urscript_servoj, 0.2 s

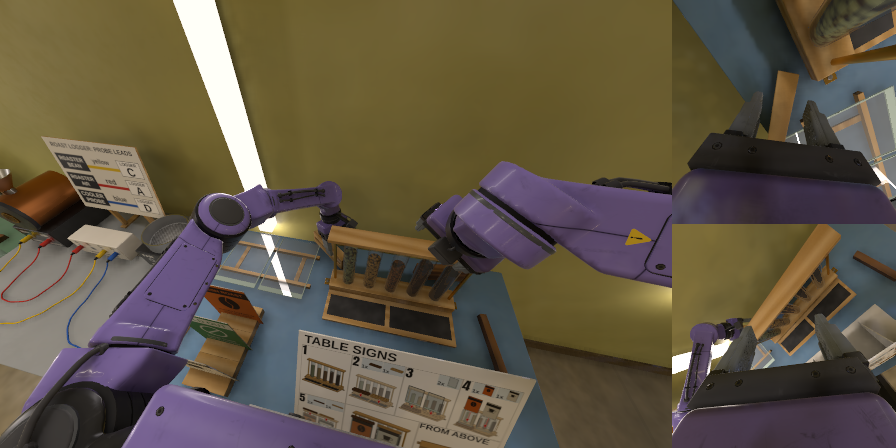R joints 153 43 64 132 78 90 96, 406 -118 1161, 53 -5 -85, -57 -76 -31, 82. L joints 94 12 51 51 -23 -79 97, 603 112 835, -15 -19 -97, -77 64 0, 58. Torso joints 759. Base. Camera 128 17 1475, 67 14 -73, 20 -98 0
servoj([2.6776, 0.7432, 1.1229, 2.3012, 1.3654, 1.5729, 1.6747]) # right
rq_move(33) # right
servoj([1.6326, 0.2065, 0.8823, 0.8855, -0.4035, -1.3728, 1.6876]) # left
rq_move(98) # left
set_torso([0.759])
set_base([0.000, 0.000, 0.0000])

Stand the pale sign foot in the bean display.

servoj([2.6783, 0.7383, 1.1236, 2.2983, 1.3673, 1.5763, 1.6747]) # right
servoj([1.6328, 0.2073, 0.8824, 0.8863, -0.4035, -1.3725, 1.6873]) # left
